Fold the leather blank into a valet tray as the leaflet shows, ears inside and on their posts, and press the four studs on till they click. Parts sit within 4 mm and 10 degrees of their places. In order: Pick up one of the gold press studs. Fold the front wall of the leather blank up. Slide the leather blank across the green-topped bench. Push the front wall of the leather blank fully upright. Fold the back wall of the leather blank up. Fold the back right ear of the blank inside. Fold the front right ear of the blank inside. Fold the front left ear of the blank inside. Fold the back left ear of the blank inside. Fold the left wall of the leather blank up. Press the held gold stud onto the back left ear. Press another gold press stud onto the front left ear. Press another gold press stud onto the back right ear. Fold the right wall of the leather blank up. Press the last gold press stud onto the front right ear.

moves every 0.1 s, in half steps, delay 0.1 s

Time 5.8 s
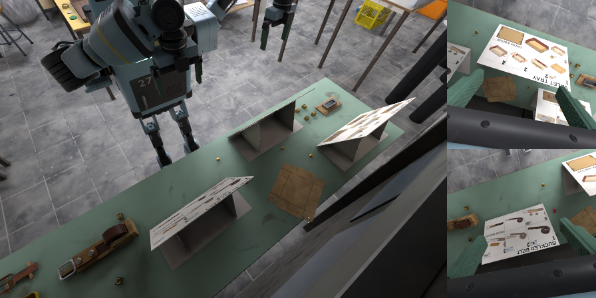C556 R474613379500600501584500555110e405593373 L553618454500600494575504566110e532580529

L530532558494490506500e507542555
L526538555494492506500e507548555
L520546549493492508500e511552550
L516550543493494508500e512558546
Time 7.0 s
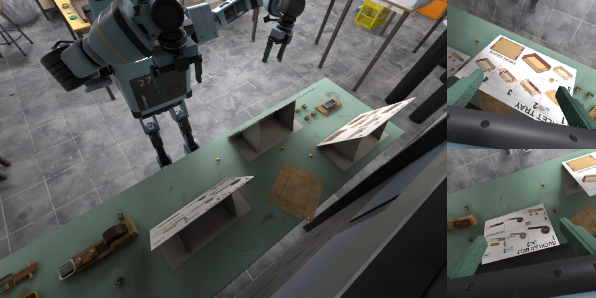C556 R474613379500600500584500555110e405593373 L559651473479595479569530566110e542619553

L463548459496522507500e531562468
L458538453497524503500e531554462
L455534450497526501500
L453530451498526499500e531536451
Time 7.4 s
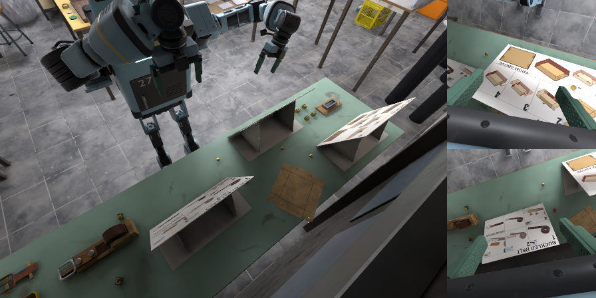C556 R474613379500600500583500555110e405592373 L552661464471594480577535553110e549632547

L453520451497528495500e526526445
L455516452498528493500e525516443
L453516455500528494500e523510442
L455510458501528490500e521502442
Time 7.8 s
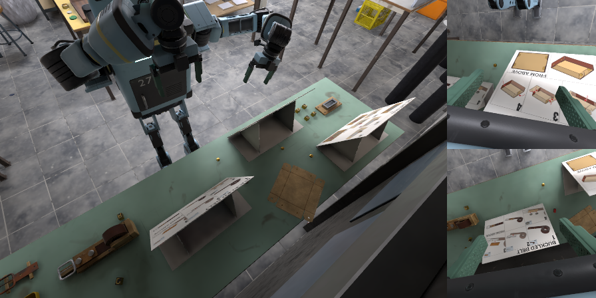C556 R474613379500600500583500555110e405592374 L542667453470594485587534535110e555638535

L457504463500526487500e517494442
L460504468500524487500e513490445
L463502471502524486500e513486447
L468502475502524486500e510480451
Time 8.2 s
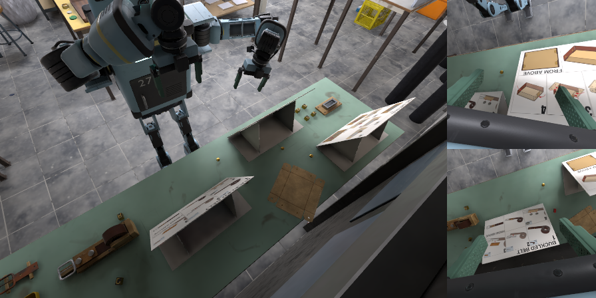C556 R474613379500600500583500555110e405592373 L532669445476597491595525517110e558638522

L473500479502520486500e506476456
L476500484502518486500e504476461
L479498487502516486500e502476463
L483498488502514486500e501478465
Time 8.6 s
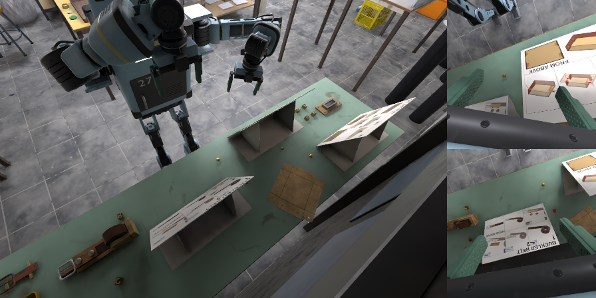C556 R474613379500600500583500555110e405592373 L526669440486599497599514502110e560633512

L487498489500514487500e500478475
L490500492501512490500e499480479
L493496496501508490500e498484480
L494498498501506492500e498486487
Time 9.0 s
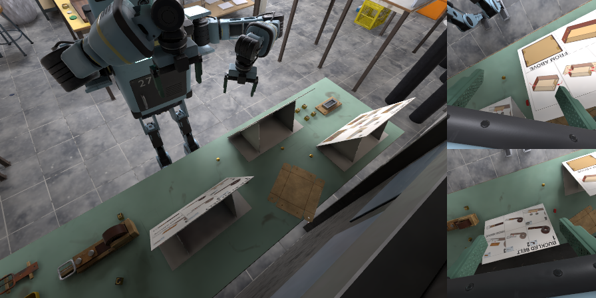C556 R474613379500600500583500555110e405592373 L523668438495600499600505492110e560628506

L496500499502504494500
L497500497501504496500
hold
hold
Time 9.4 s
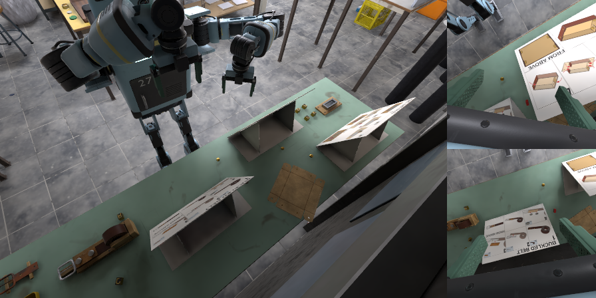C556 R474613379500600500583500555110e405592373 L522668437500600500599500488110e560626503

hold
hold
R503502503503502499500
R506504508505504497500
R510506514510506495500
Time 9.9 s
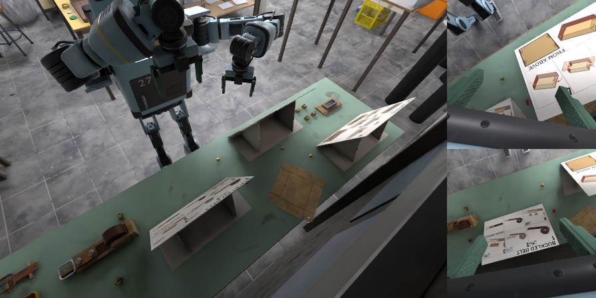C556 R474613380501600502584498554110e405593373 L522668437500600500599500488110e560626503

R515506519513506494500
R520508523517510493500e499504497
R522508530521512492500
R524506537524516491500
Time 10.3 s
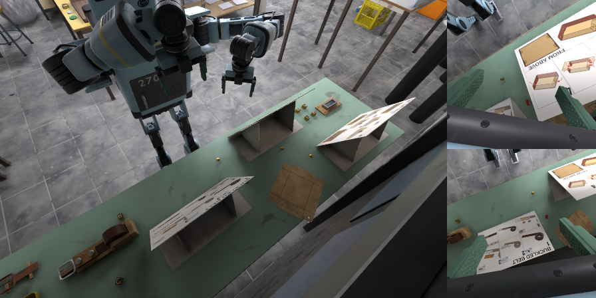C556 R478615384506599512587489548110e405594373 L522668437500600500599500488110e560626503

R526504544528518490500e497514491
R529502547535520490500e501514490
R531496552540524492500e501516490
R532490557546526496500e501518490
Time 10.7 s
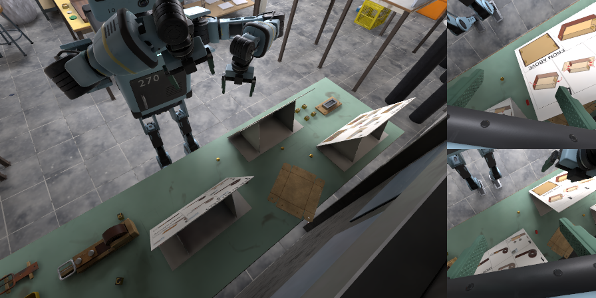C556 R484615394516593533592474530110e405597371 L522668437500600500599500488110e560626503

R531484559551530498500e500520487
R533476559556532501500e500522487
R531462559561534505500e500522487 L500498500
R533456555568534511500e502526486
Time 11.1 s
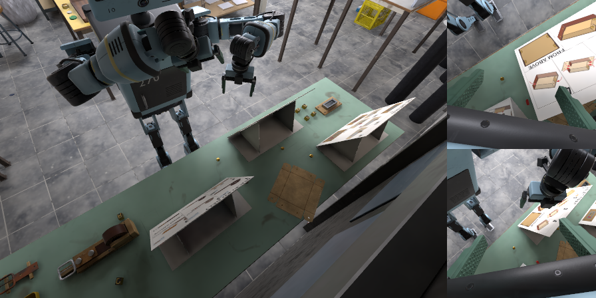C556 R491611407527574562595469497110e405601369 L522668437500600500599500488110e560626503

R533446548572534517500e500526487
R533438540576534525500e500528487
R533428528582534531500e500530487 L500500500
R534426511589532537500e499536485
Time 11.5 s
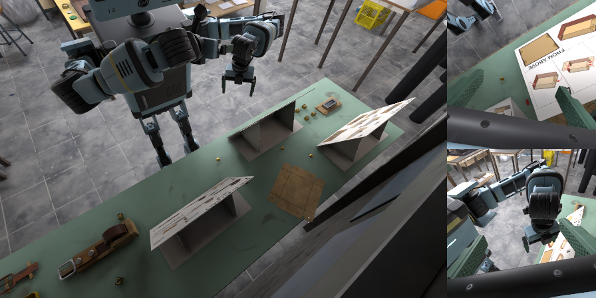C556 R498598417538538585592497461110e406606366 L522668437500600500599500488110e560626503

R535422497591528542500e498534487
R537428476596526548500e499536485
R541432459598522553500e496536486
R544442443602516556500e497536489
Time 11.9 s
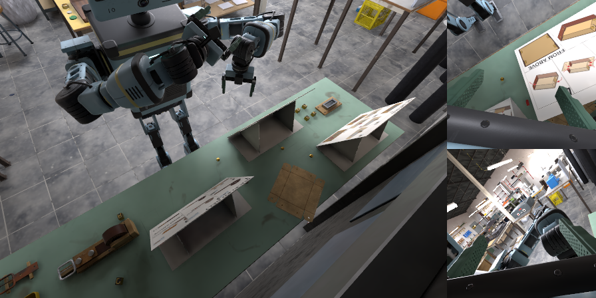C556 R506582415551492585573556462110e405613363 L522668437500600500599500488110e560626503

R547456427607510560500e497538489
R549474415610506563500
R550496405612504564500
R549516400612500564500
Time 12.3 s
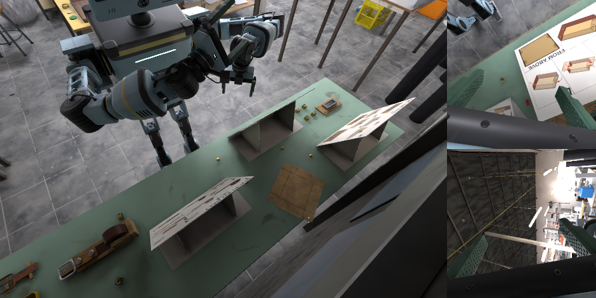C556 R516574398569459560534591522110e405620361 L522668437500600500599500488110e560626503

R549542400614496562500
R547564406617496561500
R542586415615494560500
R534604429615494560500
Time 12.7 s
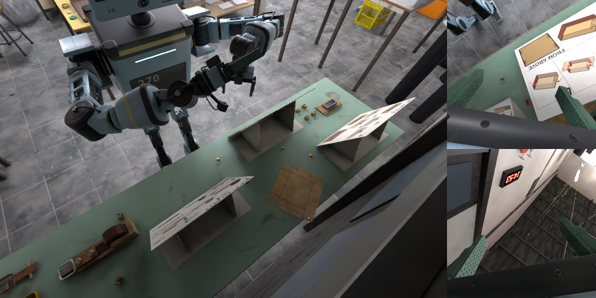C556 R527585377589460524496546589110e404629359 L522668437500600500599500488110e560626503

R527618443613494560500
R518626457612496557500e493530496
R509626471608500556500e492526498
R499622479602502554500e492518498
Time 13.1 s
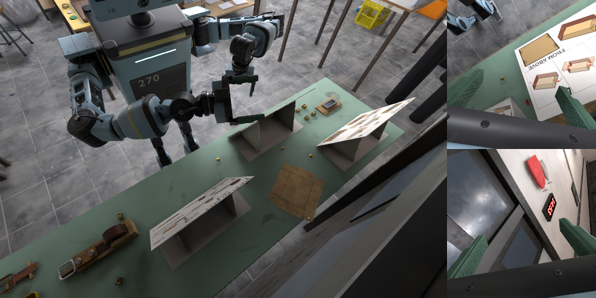C556 R532611366599491506491459591110e403636358 L522668437500600500599500488110e560626503

R490612486597504552500e490508497
R482606492590508552500e491504495
R473598498586510551500e490502497
R468590502581512549500e490500497
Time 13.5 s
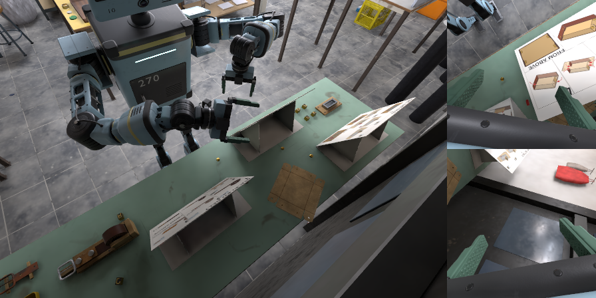C556 R529635364596527508521411540110e401639357 L522668437500600500599500488110e560626503

R461580509577514548500e490498497
R458578514573516549500e492502498
R457562517567514547500e492500498
R455554521562514543500e492498498
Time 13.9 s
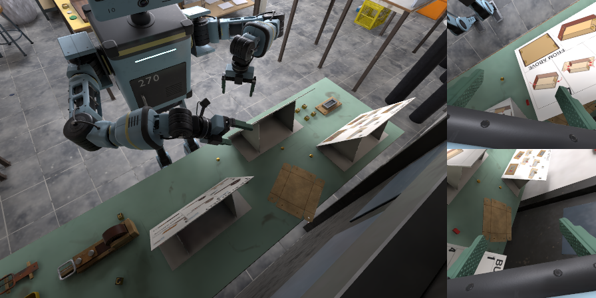C556 R520652366583551521555418484110e398639357 L522668437500600500599500488110e560626503

R455548523558514542500e492500498
R457532524550512539500e494498498
R459528522545510538500e497500497
R461522523541508534500e497500497
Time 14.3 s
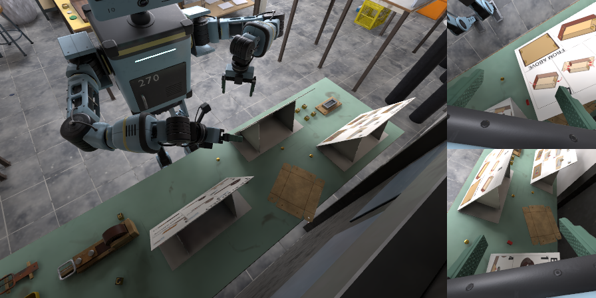C556 R510662371568563538572452450110e397639356 L522668437500600500599500488110e560626503

R466514521537508529500e494500498
R469510517529506526500
R472510516524504523500
R477506513521504519500
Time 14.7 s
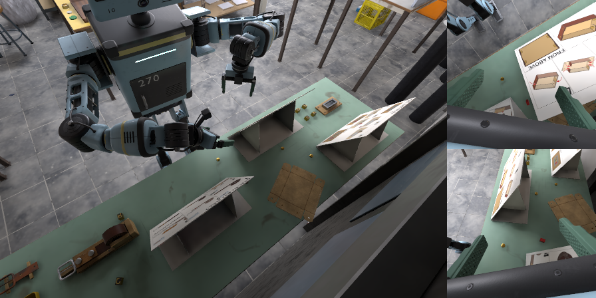C556 R503665375556565551576484437110e395639355 L522668437500600500599500488110e560626503

R482502509516504516500
R489502507511502510500
R492502506508500507500
hold
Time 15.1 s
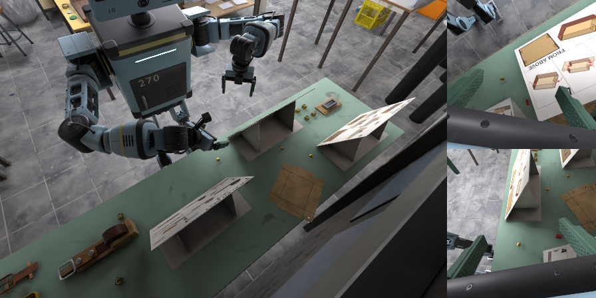C556 R499666377551564557576499435110e395640355 L522668437500600500599500488110e560626503

hold
hold
B502502502
B505506508
B511512517
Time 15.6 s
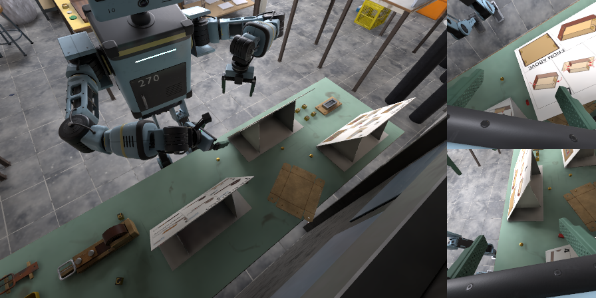C556 R499665378550564558576500435110e396640355 L522668437500600500599500488110e560626503

B516518525
B521524532
B524529537
B527532542
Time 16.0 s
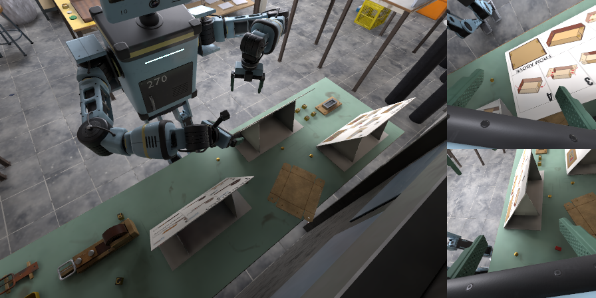C556 R515665382546564562580500440110e414640352 L534668443500600500600500495110e567626511

B529534545
B530536548
B530537548
B530536547
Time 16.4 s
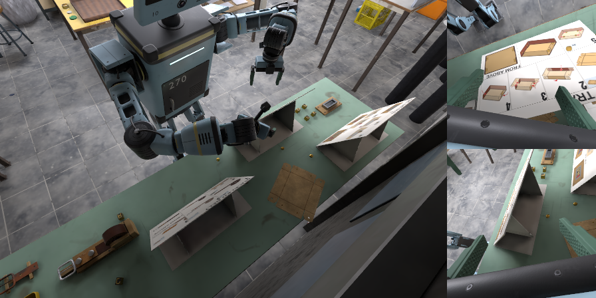C556 R546666393537564567588500452110e449640351 L556668457500600500600500509110e580626529

B528533545
B526530541
B523527535
B519522529
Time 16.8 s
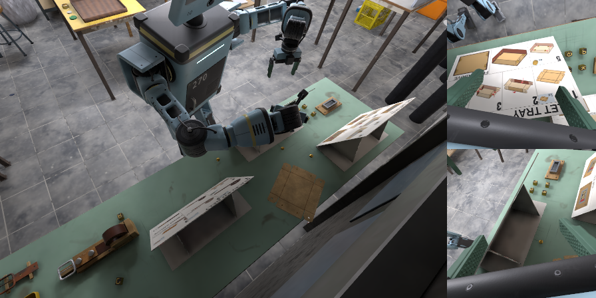C556 R576666410527564572593500464110e485640354 L577668474500600500598500522110e590626548

B514516522
B509510515
hold
hold
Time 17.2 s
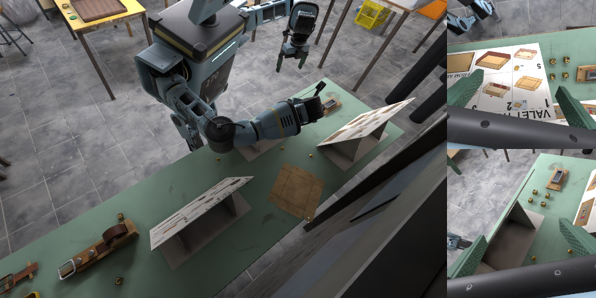C556 R590666420522564573596500471110e504640357 L587668484500600500596500529110e595626559

hold
hold
hold
R502542501500500500460
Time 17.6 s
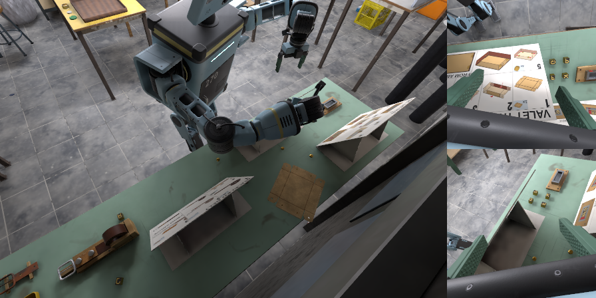C556 R589665419522564573596500471110e504640357 L586668483500600500596500529110e595626559

R500584500500500500460
R500602500500500500460
R502596501500500500460
R502598501500500500462e498544508
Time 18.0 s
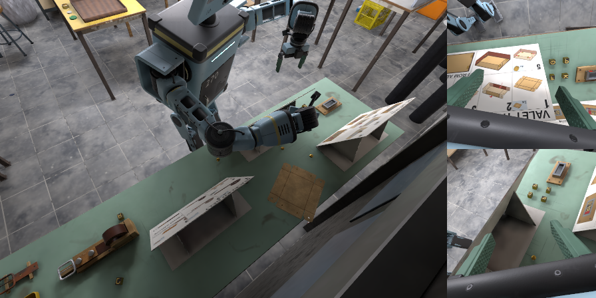C556 R590680420522564573596500471078e503648358 L586668484500600500596500529110e595626559

R502598501
R500598500
R501598498
R500598500
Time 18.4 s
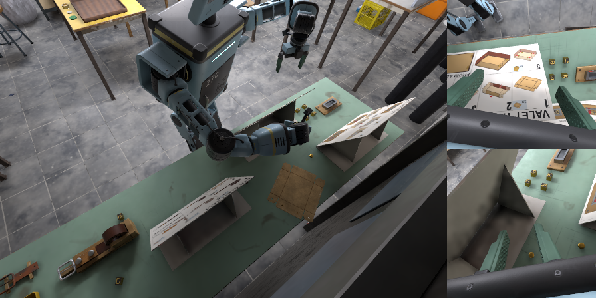C556 R590701420522564574596500471040e503659360 L587668484500600500596500529110e595626559

R502598501
R502598501e505542529
R502590501
R501556498
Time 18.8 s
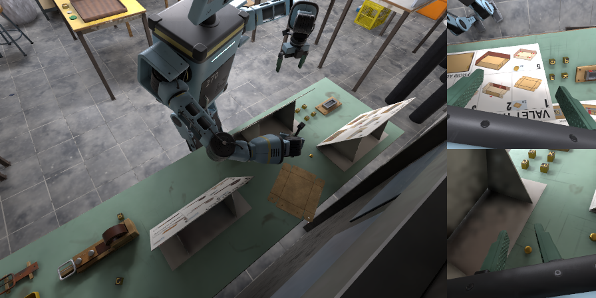C556 R590723420522564574596500471040e504670366 L587668484500600500596500529110e595626559

hold
R500500500
hold
hold
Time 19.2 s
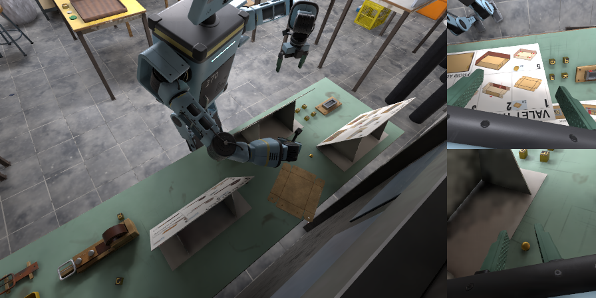C556 R590730420522564574596500471040e504673369 L587668484500600500596500529110e595626559

hold
R500524500498500499492
R500550500
R497560501
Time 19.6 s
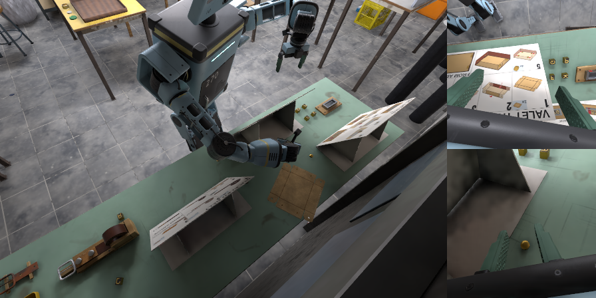C556 R590734420522565573596500471040e504674369 L587668484500600500596500529110e595626559

R498554499500502500500
R500538500
R500520500
R500510500498500499500
